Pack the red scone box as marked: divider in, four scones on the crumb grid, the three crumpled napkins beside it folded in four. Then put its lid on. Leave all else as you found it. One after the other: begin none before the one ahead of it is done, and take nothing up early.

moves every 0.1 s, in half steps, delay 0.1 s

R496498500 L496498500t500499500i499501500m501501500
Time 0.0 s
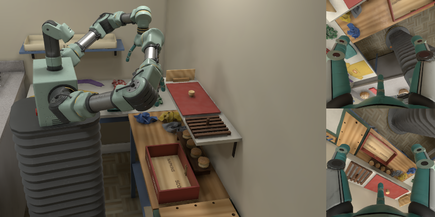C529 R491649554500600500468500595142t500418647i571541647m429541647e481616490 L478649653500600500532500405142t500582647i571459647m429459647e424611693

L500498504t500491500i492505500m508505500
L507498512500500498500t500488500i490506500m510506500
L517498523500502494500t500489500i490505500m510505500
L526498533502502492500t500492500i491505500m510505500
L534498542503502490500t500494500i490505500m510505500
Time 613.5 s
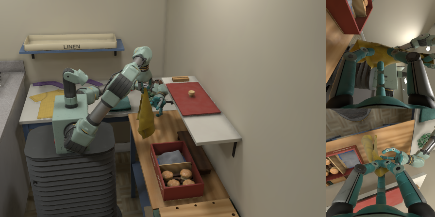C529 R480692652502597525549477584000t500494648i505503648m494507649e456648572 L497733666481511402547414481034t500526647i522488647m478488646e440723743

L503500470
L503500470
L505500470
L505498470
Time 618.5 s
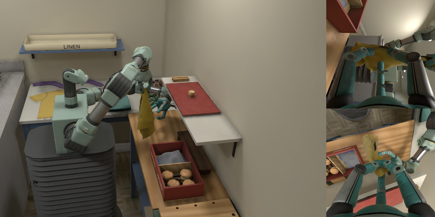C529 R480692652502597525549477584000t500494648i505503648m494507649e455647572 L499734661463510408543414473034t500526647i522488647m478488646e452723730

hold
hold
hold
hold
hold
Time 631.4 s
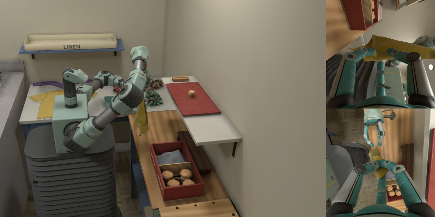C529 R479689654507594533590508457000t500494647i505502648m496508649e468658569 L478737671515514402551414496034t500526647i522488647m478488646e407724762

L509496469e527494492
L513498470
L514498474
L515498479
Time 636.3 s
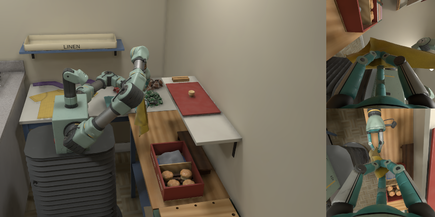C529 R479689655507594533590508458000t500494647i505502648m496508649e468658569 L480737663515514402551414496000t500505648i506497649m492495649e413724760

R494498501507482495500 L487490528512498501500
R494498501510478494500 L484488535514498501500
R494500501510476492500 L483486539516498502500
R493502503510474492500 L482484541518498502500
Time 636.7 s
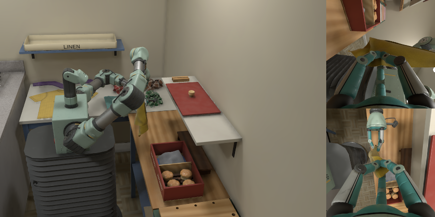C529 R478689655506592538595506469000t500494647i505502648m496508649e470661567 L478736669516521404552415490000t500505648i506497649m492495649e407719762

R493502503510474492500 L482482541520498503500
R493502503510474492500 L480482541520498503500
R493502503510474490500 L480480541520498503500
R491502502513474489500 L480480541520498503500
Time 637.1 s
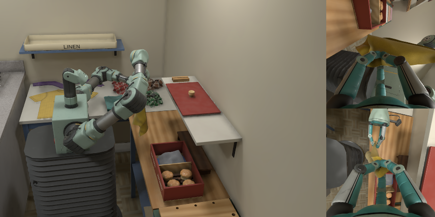C529 R477690656505590544599503484000t500494647i505502648m496508649e472664565 L475734677517532407553417481000t500505648i506497649m492495649e401715763

R491504504513476489500 L480478541520498503500e472472504
R491504504513476487500 L481478539520498503500
R491506504511476486500 L481476537522498503500
R491506504511476486500 L481476537522498503500
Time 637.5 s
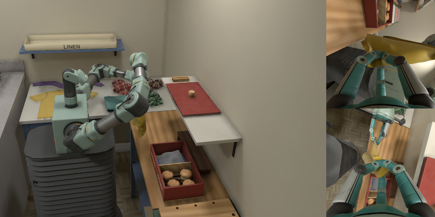C529 R476691658504586551600496499000t500494647i505502648m496508649e475667562 L472731684518543412554421473000t500505648i506497649m492495649e396711764

R491508504511476488500 L481474537522498503500
R491508504511476486500 L481472537522498503500
R490510506511476486500 L482472535524498503500
R490512506512478484500 L482470535524498503500
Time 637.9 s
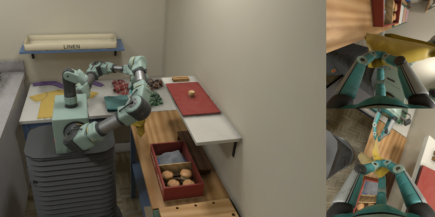C529 R475693659503582557598487513000t500494647i505502648m496508649e477671560 L469728691519554418556426464000t500505648i506497649m492495648e393707764

R490514506512478484500 L480472534524498503500
R490514506512480484500 L482472535524496501500
R488516506512480482500 L482472535526496502500
R488520508512480482500 L484470535526496502500
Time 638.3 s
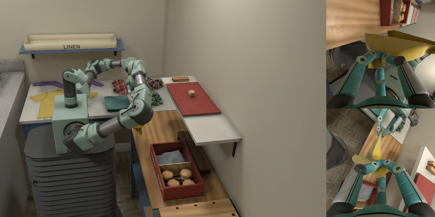C529 R474695661503578563594477524000t500494647i505502648m496508649e480675558 L466724698519566427558432455000t500505648i506497649m492495648e391704764

R490520508512480482500 L482470533526498502500
R492522506512480482500 L485470531526498502500
R490522506512478482500 L485472529526498502500
R490522506512478482500 L485472529526496502500e498466491
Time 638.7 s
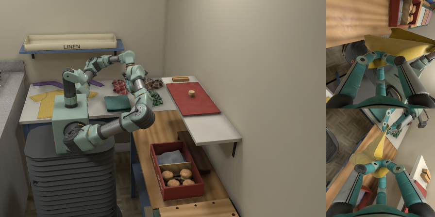C529 R472699663503573569588465533000t500494647i505502648m496508649e482680557 L464719705520576438560441446000t500505648i506497649m492495648e391699763

R490522508510478482500 L486476527526496502500
R490522508510480482500 L486476526526496502500
R490524508509482479500e509520496 L486480524526498502500
R490524506509482479500e508520494 L485480521526498502500
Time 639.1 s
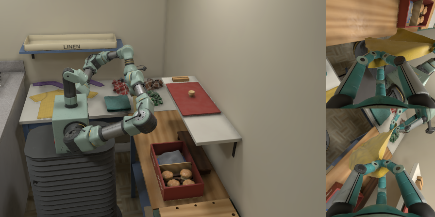C529 R471703665502568573579454541000t500494647i505502648m496508649e484684556 L462716710520585451561450439000t500505648i506497649m492495648e390694761

R490524506509482479500 L485482519527496500500
R490524506511482480500 L486484517525496499500
R490526506511482480500 L486484515525498499500
R492524506508484481500 L489486514523498499500
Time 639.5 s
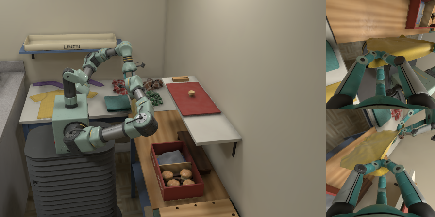C529 R469708667502563577567442546000t500494647i505502648m496508649e486688555 L460713714521591465563460433000t500505648i506497649m492495648e389690760

R493522505506484483500 L490488510523498499500
R493516503505488487500 L490492508518498500500
R494512501505490489500 L491494504513498499500
hold
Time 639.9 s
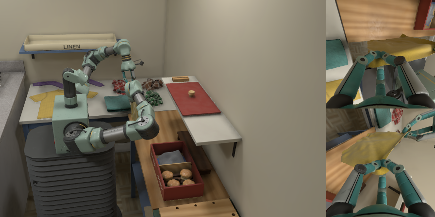C529 R468711668501560580557434549000t500494647i505502648m496508649e487691555 L458712717522595476563468430000t500505648i506497649m492495648e389687759

L498496500504500501500
L498496500502500500500
hold
hold
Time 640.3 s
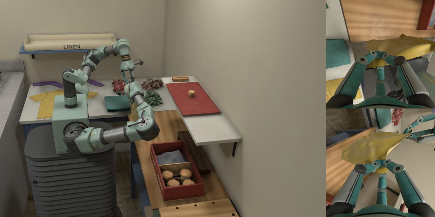C529 R468712668501560580555433549000t500494647i505502648m496508649e487691555 L458712718522595478564469429000t500505648i506497649m493495648e389687759

hold
hold
hold
R491498496 L493498496
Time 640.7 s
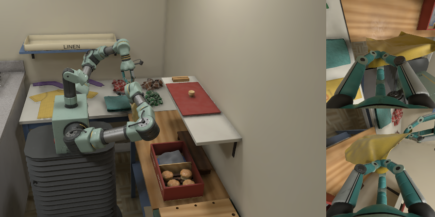C529 R468712668501560580555433549000t500494647i505502648m496508649e487691555 L458712718522595478564469429000t500505648i506497649m493495648e389687759

R485498494500498502500 L485498494500500502500
R473498492499498504500 L475498492499502504500
R467498490499496506500 L465498492499502506500
R460500487498494508500 L459498491498502508500
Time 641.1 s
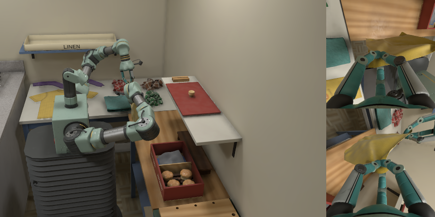C529 R466712667500560580556434550000t500494647i505502648m496508649e487691555 L455712717521595478564470429000t500505648i506497649m493495648e387687759

R456502486498494510500 L455500492498500508500
R454504485498494510500 L453502491498502510500
R454506485498494510500 L453504491498502510500
R456512486498492510500 L455510492498502510500
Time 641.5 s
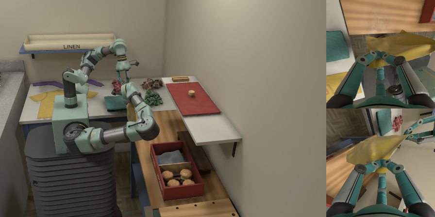C529 R459713666495561579557437552000t500494647i505502648m496508649e487691555 L449712716517596477565472429000t500505648i506497649m492495648e385689760

R460520487498492508500 L459518493500502510500
R466528488498492508500 L464528494500500510500
R472534489499494506500 L470534495498502510500
R481540492499496506500 L481540496498500508500
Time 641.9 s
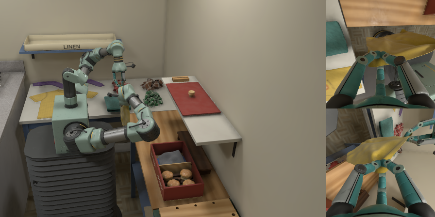C529 R452717664487561578558441556000t500494647i505502648m496508649e488695556 L441716715510597476566475429000t500505648i506497649m492495648e382693762

R489544495499496504500 L488542497499502506500e492518506
R495546497 L496544499499500504500
R497546495500498502500 L498544500499500504500
R499546496 L498546498
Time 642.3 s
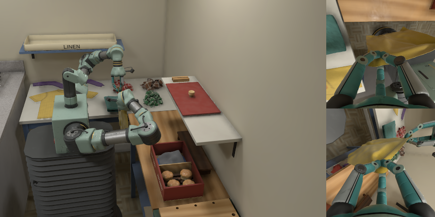C529 R450724664484561578558442557000t500494647i505502648m496508649e490699556 L439723715507597475566477429000t500505648i506497649m492495648e380695763

R499544496500500502500 L498546498500500502500
R500544498 L500546498
R503546497500500498500 L502544500500500498500
R504546499 L504544499501500496500
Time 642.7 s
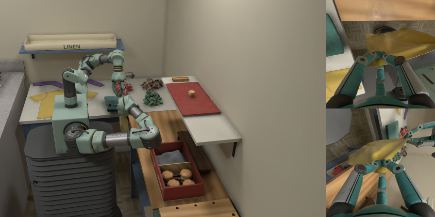C529 R450733663483561577558443558000t500494647i505502648m496508649e491706556 L439733715505597474567477429000t500505648i506497649m492495648e379701764

R509544498501502496500 L508542500
R510542500501502496500 L510542500501500496500
R515542499501502496500 L516542502501500494500
R520540503501502494500 L520540503502500492500
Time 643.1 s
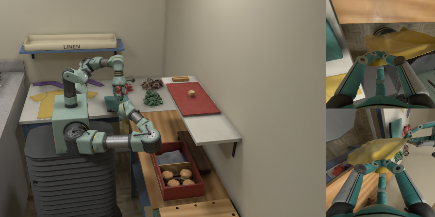C529 R452741664485561578558441557000t500494647i505502648m496508649e492712556 L441741715507596475566476429000t500505648i506497649m492495648e379704765

R524538501501504494500 L524536503502500492500
R528534502501504494500 L527532506502498492500
R530530503501504494500 L529530507502498492500
R532526505501504494500 L529524507
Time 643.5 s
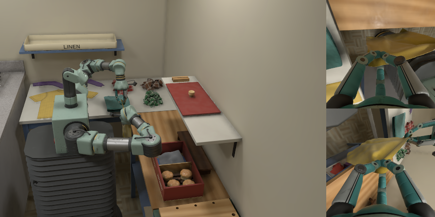C529 R456747665488561578557439556000t500494647i505502648m496508649e492716555 L445747716511596475565474429000t500505648i506497649m493495648e379706765

R530520505501502494500 L528518504501500494500
R524514501501502496500 L524512503
R518508500 L518508502503500497500
R511502498500502498500
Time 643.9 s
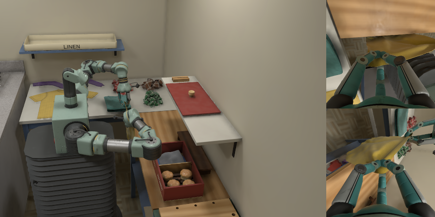C529 R461751666491561579556437554000t500494647i505502648m496508649e492719554 L450751717514596476565473429000t500505648i506497649m493495648e381707765

R504500499
hold
hold
hold
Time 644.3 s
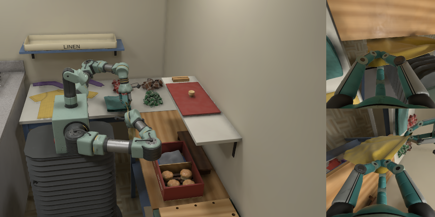C529 R463752666492561579556437554000t500494647i505502648m496508649e492719554 L451752718515596477565473429000t500505648i506497649m493495648e382706765

hold
hold
hold
R502500498 L504500499500500498500
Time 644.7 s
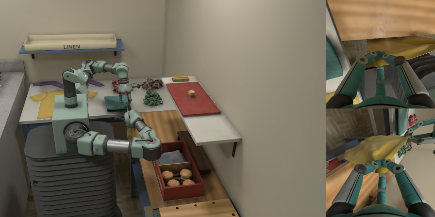C529 R463752666492561579556437554000t500494647i505502648m496508649e492719554 L451752718515596477565473429000t500505648i506497649m493495648e382706765

R506504499500500498500 L508504500
R514510501501502496500 L516510502501500496500
R520514501 L521512505501500494500
R528516502501502494500 L525516506501498494500e511494498
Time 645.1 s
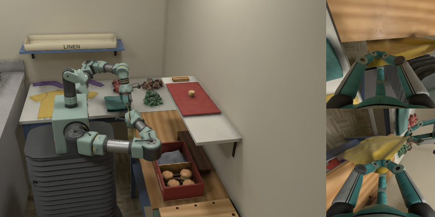C529 R464753666493561579555436554000t500494647i505502648m496508649e492720554 L453753718516596477565472429000t500505648i506497649m493495648e383707765

R532516503501502494500 L529516507502498492500
R534516506502504492500 L534516506502498492500
R534514506502504492500 L536514506502500492500
R536514506501504494500 L536512506502500492500
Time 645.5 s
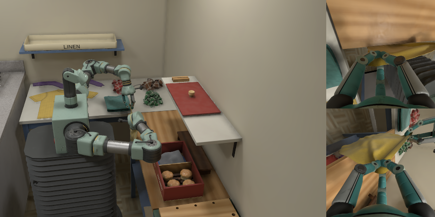C529 R469756668496560580554434552000t500494647i505502648m496508649e492722553 L458756719520596478564470429000t500505648i506497649m493495648e384706765

R536512506501504494500 L535510508504498491500
R538510505501504494500 L536510506504498491500
R538508505502504492500 L537508507504498491500
R538506505 L537506507504500491500
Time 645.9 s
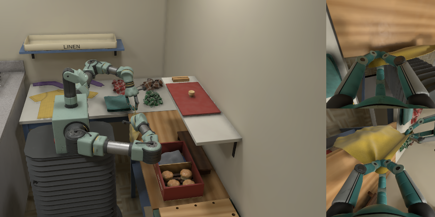C529 R477759669500560580553432550000t500494647i505502648m496508649e492724553 L465759721525595480563468429000t500505648i506497649m493495648e389706764

R537504507502502492500 L537504507504498491500
R537502507501502494500 L537502507504498491500
R537502507501504494500 L537500507504498491500
R538500505501504494500 L537498507504500491500
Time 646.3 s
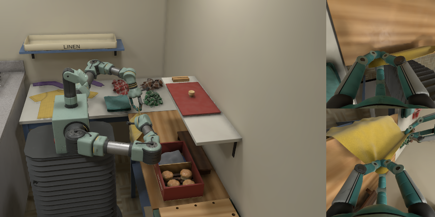C529 R484760671504559581551429549000t500494647i505502648m496508649e492724554 L473760722530594482562467429000t500505648i506497649m493495648e392705764

R537500507501504494500 L537498507504500491500
R537498507499502494500 L537498508502500492500
R539498507499502494500 L537498508502498492500
R539496507499502494500 L537500508502498492500
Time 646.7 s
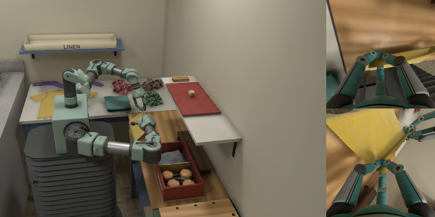C529 R490761672507558581550428548000t500494647i505502648m496508649e492724554 L479760723534593484561465428000t500505648i506497649m493495648e395705763

R538498505501504494500 L537498507504498491500
R538498505501504494500 L539498507504500491500e524490493
R538498505501504494500 L537496507504500491500e527490492
R537496507 L537496507504498493500
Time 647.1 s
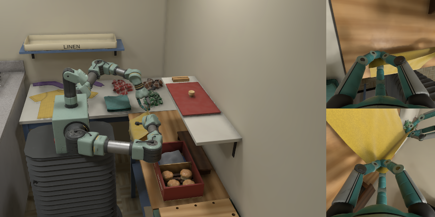C529 R498761674510558581548426547000t500494647i505502648m496508649e493723556 L487761725539591485559463428000t500505648i506497649m493495648e400704762

R539496507499504494500 L537496507504498493500
R539496507499504494500 L539496507504498493500
R537494507500504492500 L539494507504500493500
R538494505 L537492507502500492500
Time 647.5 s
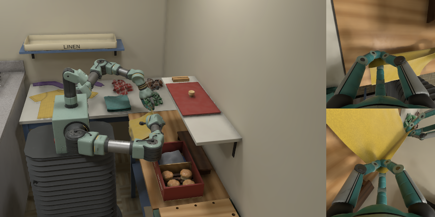C529 R505761675514558580546424547000t500494647i505502648m496508649e493722558 L494761727543590488559462428000t500505648i506497649m493495648e404703761

R538492505501504494500 L536492506502500492500
R536494506501504494500 L534494506502498492500
R530492505 L531492507503498495500
R524494503501502494500 L523494505503498497500
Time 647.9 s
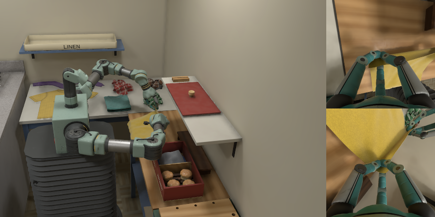C529 R512760677517557580544423545000t500494647i505502648m497508649e493722560 L500760728546588489557460428000t500505648i506497649m493495648e407703760

R516494500 L516494502503500497500
R509496498 L508496500
hold
hold
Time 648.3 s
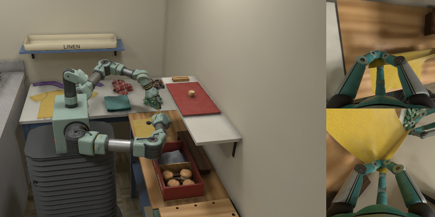C529 R515760677519556581543422545000t500494647i505502648m497508649e493722560 L504760729548587490557460428000t500505648i506497649m493495648e409703759

hold
R495496497498500500500 L493494496
R489496495498500498500 L489494495
R481494494 L481494496
R473494492499500496500 L475494494500500498500
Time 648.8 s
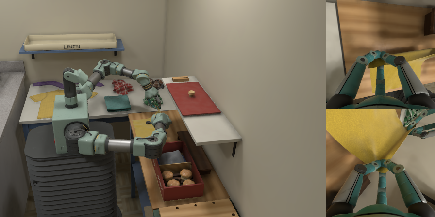C529 R514760677519557580542422545000t500494647i505502648m497508649e493721560 L503759729548587490557460428000t500505648i507497649m493495648e409703759

R469494491497498493500 L469494493
R465494490497498493500 L465494490500500498500
R463496490497498493500 L463494490500500498500
R463496490497498493500 L463496490
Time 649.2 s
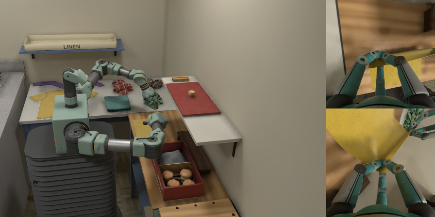C529 R508759676520557580539421547000t500494647i505502648m497508649e493721559 L497759727549587490556460428000t500505648i507497649m493495648e403704761

R463498490 L463496492500500498500
R463498490497498495500 L463498492
R463500490497496495500 L463500492500500498500
R464500488497496495500 L465502490
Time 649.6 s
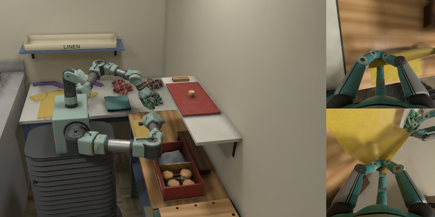C529 R502759675521558579536420549000t500494647i505502648m497508649e493721558 L491759726550586490556459428000t500505648i507497649m493495648e398705763

R466502488497496495500 L465502490
R466504488499498496500 L465502490
R465506490497498495500 L465504490500500498500
R465506490497498495500 L465506490
